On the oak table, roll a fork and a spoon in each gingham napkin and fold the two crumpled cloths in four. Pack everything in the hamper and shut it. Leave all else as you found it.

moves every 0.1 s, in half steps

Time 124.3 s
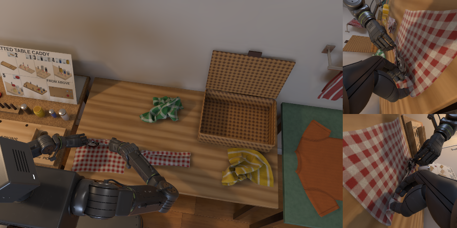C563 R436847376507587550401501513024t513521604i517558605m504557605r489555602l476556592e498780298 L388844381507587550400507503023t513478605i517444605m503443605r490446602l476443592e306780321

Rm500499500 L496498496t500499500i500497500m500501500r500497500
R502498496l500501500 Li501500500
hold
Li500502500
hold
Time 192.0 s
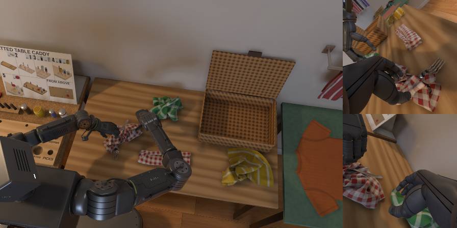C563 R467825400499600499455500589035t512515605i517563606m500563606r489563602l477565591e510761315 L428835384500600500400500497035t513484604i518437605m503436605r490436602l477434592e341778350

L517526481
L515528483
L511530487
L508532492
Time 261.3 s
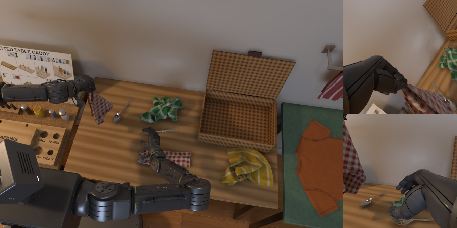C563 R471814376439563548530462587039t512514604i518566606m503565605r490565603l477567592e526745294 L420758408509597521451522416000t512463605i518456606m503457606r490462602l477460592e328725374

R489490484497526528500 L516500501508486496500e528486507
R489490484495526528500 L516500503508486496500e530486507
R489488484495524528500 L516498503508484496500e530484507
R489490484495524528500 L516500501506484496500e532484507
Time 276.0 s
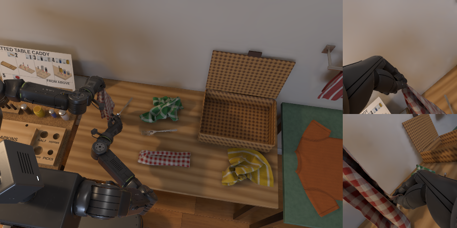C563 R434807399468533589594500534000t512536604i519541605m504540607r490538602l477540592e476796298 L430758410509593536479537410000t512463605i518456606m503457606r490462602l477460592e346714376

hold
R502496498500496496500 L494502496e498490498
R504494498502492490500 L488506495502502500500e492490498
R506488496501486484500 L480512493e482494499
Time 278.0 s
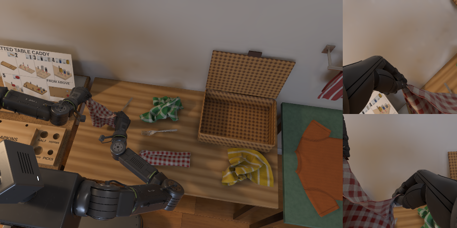C563 R440797397455552572554451569000t512538603i519541605m504542607r490538602l477540592e504780300 L412773406513591540471542414000t512463605i518456606m503457606r490462602l477460592e327719374

R508482496503478474500 L470522493502504498500
R508482498503478474500 L470522491502504498500
R510482496503478474500 L470520491
R508482496503478474500 L470522491502504500500
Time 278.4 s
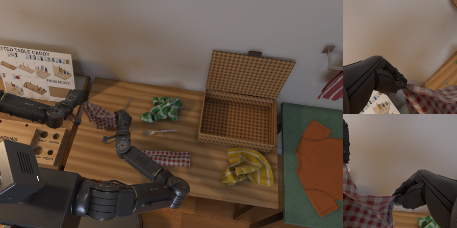C563 R441795397454558568538444574000t512538603i519541605m504542607r490538602l477540592e509774301 L407776406515590541470543415000t511463605i518456606m503457606r490462602l477460592e322722372

R508482496503478474500 L470522491502504500500
R508482496503478474500 L470522491504504500500
R508482496503478474500 L470522491
R508480496503480474500 L470522491504504500500
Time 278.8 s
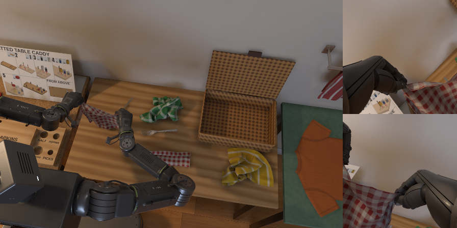C563 R443792396455563563520438576000t512539603i519541605m504542607r490538602l477540592e514767302 L403780405516590542468545416000t511463605i518456606m503457606r490462602l477460592e317724370

R508480496503480472500 L470522491502504498500
R508480496503478472500 L470522491502504498500
R508482496503478474500 L470520491502504498500
R508484496503480476500 L472520493502504500500
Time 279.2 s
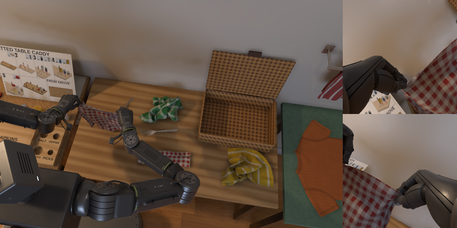C563 R444789396458569559502436577000t511539603i519541605m504542607r490538602l477540592e518761303 L398783404517589542467546417000t511463605i518456606m503457606r490462602l477460592e312727368

R508486496503482478500 L474520493502504500500
R506486496501484480500 L478516495e481506489
R506488498501488484500 L482512495502502500500e484504491
L486506497e492500494
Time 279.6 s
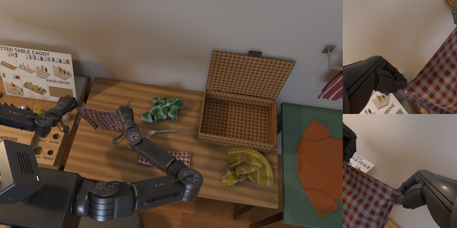C563 R445788395461573556487436575000t511539603i519541605m504542608r490538602l477540592e520755305 L395786403518588543466547418000t511463605i519456606m503457606r490462602l477460592e309729366

R504496498 Le498496498
R504498498500498498500
hold
R504498498
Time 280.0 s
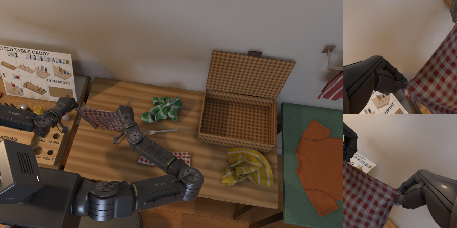C563 R445787395462574555484436575000t511539603i519541605m504542608r490538602l477540592e521754305 L394787403519588543465547419000t511463605i519455606m503457606r490462602l477460592e308728365

hold
hold
hold
hold
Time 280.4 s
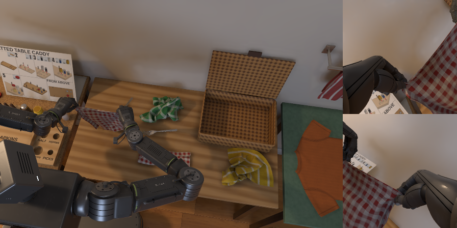C563 R445787395462574555484436575000t511539603i519541605m504542608r490538602l477540592e521754305 L394787403519588543465547419000t511463605i519455606m503457606r490462602l477460592e308728365

hold
hold
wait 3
R504498506496502496500 L496502510
R503500512490504492500 L499506522498498502500
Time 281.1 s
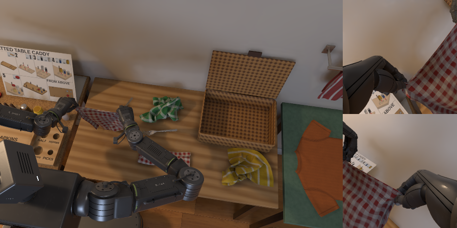C563 R445787396462574555484436575000t511539603i519541605m504542608r490538602l477540592e521754305 L394787403519588543465547419000t511463605i519455606m503457606r490462602l477460592e308728365

R501502520484504491500e502448552 L501510532494500502500
R497504522479504489500e500408580 L502512540492500504500
R497506524477506487500e491360607 L500518536
R501508524477506485500e469324623 L499528522
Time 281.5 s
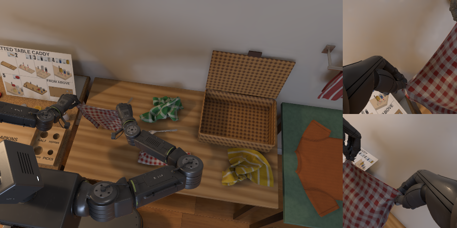C563 R444789399466581548483445581000t511539603i519541605m504542608r490538602l477540592e520743316 L395789408517590540465543417000t511463605i519456606m503457606r490462602l477460592e310728366

R511508526477508481500e438302629 L498536506498500502500
R521516521481508481500e433336603 L496542490
R523524513485508483500e439390573 L495544478
R516536495 L494546466
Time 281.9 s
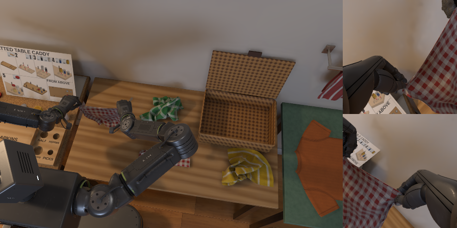C563 R445792402475588540481455587000t511539603i519541605m504543608r490538602l477540592e512718333 L395795408517591539464542417000t511463605i519455606m503457606r490462602l477460592e311731367

R507546480e487514517 L492544460
R501548468e506546498 L492542458
R498548458e517558487 L490542456
R496546454e521562477 L490542456
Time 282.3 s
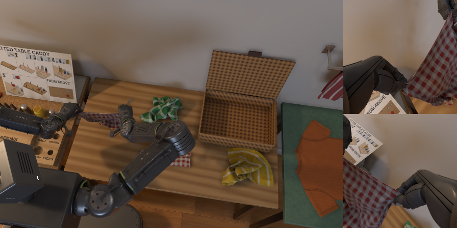C563 R445799399477589538481457588000t511539603i519542605m504543608r490538602l477540592e511721335 L394802402517591539464542417000t511463605i519455606m503457606r490462602l477460592e311736366

R496546452e521566473 L490542456
R496544452e519564471 L490542456e493542486
R496544452e515558473 L490542456e491548480
R496546452e513558473 L490542456e491550478
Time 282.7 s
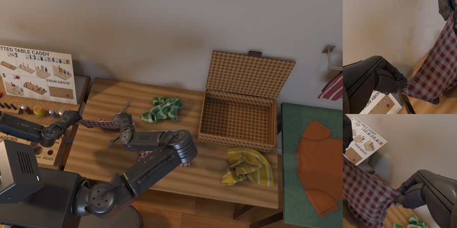C563 R444806392477590538481457589000t511539603i519542605m504543608r490538602l477540592e514731331 L393809395517591539464542417000t511463605i519455606m503457606r490462602l477460592e311743364

R496546452e511558471 L488542456e489552474
R496544452e509554474 L488542458e489552472
R498544452e509554470 L490542456e491548474
R498544452e507552470 L490542458e491548472
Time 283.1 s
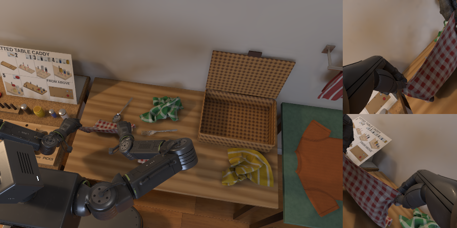C563 R443813385477590538481457589000t511539603i519542605m504543608r490538602l477540592e515739327 L392815389517591539464542417000t511463605i519455606m503457606r490462602l477460592e309751361

R498546450e505550472 L490542456e491548468
R496544450 L490542456e493546468
R496544452 L490542456e492546466
R496544452e499542474 L490542456e490546462
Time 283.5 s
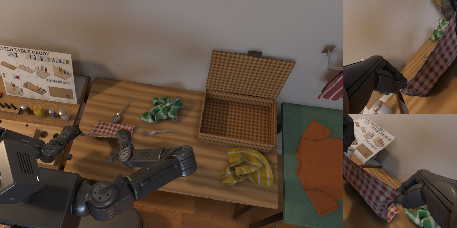C563 R442820377477589538481457588000t511539603i519542605m504543608r490538602l477540592e515746324 L391822382517591539464542417000t511463605i519455606m503457606r490462602l477460592e308758356

R496544450e501546468 L490540454e488548458
R498542448e501544468 L488538452e488546456
R498540446 L488536452e490540460
R496540446 L488536452e492538458
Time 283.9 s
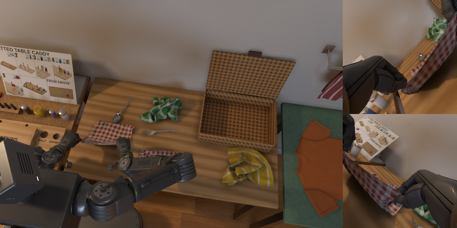C563 R441827370477589538481457588000t511539603i519542605m504543608r490538602l477540592e515753320 L390828375517591539464542417000t511463605i519455606m503457606r490462602l477460592e307766349

R496540448 L490536454e492538456
R496540448e497536472 L490538452e492540450
R496538448e498540464 L490538452e490538448
R496538446 L490536452e492536446
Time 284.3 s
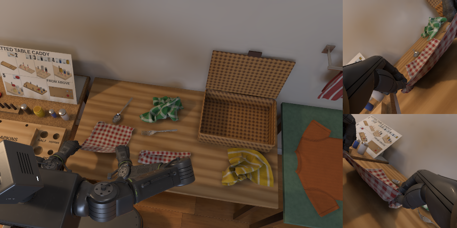C563 R440834362477589538481457588000t511539603i519542605m504543608r490538602l477540592e514759316 L389834368517591539464542417000t511463605i519455606m503457606r490462602l477460592e305772342

R496538446 L490536452e492534446
R496540446 L490536452e496530452
R496540446 L490536452e496528452
R496538444 L490536452e496526452
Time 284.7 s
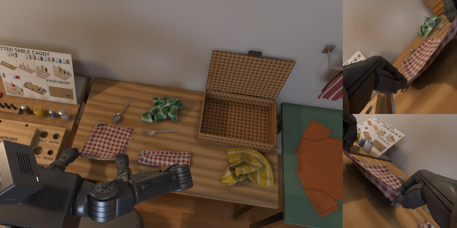C563 R439840354477589538481457588000t511539603i519542605m504543608r490538602l477540592e512764313 L388840360517591539464542417000t511463605i519455606m503457606r490462602l477460592e304777334

R498536444 L488534450e496524454
R498530446 L490528450e496520454
R496524448e495524468 L490522454e494518454
R496518454e498522464 L490516462
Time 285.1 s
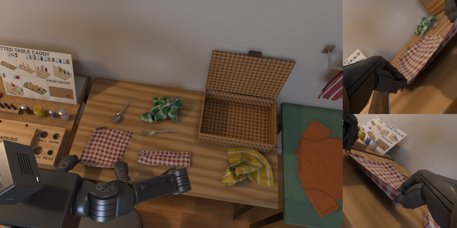C563 R438845346477589538481457588000t511539603i519542605m504543608r490538602l477540592e511768310 L387844353517591539464542417000t511463605i519455606m503457606r490462602l477460592e304781327

R498514464e500518466 L491512470
R501508476e501510476 L493508480
hold
hold
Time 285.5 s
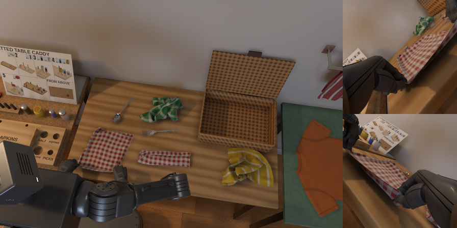C563 R437847342477589538481457588000t511539603i519542605m504543608r490538602l477540592e510770306 L386846349517591539464542417000t511463605i519455606m503457606r490462602l477460592e304782324

hold
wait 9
R504500494t505524487m501487493 L496500498t506466480m501511494
R504500492t503514492i498490495m500494495r499505501l499505501 L494500494t504477487i498515493m501505496r499495500l498495501
R505502488t502495499i499505499m500509499r499513501l498513501 L494502492t502500497i499498498m500492499r499487501l498487501
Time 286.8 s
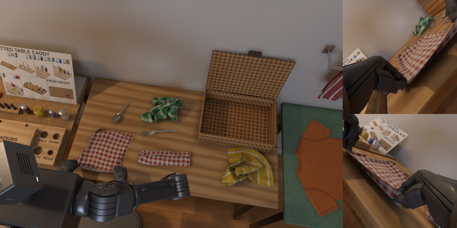C563 R437847342477589538481457588000t511539603i519542605m502542607r489539603l476541592e510771306 L386846349517591539464542417000t512463604i518455606m505457606r489461602l477459592e304782323

R505502488t501481501i499516500m501516498r500519500l500520500 L492502490t501517500i500487499m499488500r499481500l499481501e493502484
R503502486t501478502i498517500r500514500l501518500 L492502490t501519500i502486499m499484500r500486500l500486500e493502478
R501500486t500480502i498515500m501512499r501507499l502510499 L494500490t500519501i501486500r501493499e493504476
R501500488t500492501i499506500m500505500r500506499l501504499 L496500490t500508500i500494500m499494500r501494500l501495499
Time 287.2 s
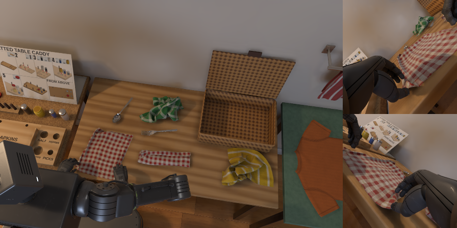C563 R438847340477590538481457589025t513520604i518559605m503558605r489556603l476561593e511771305 L385847347517591539464542417025t513479604i518441605m504442605r489444602l476442593e303782321

R501500488t500498500m500502500 L498500490i500499500
Rt500501500 L498500492l501497499
hold
hold
